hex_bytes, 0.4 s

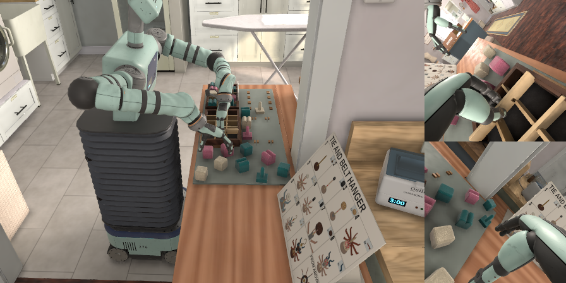R -9 705 970, 0 100 0, 100 0 -8, 81, tips 13 -10 103, 18 89 104, 3 90 105. L 17 794 1233, 1 100 -5, 11 5 99, 0, tips 12 -33 104, 18 -46 105, 3 -45 105. Base. Camera 849, -1 57 82, 100 3 0

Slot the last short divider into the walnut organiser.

800800800800800800000800800800800800800800800800803806871800800800FFC83C6D374D7EE8D478380C86C7C8800800800
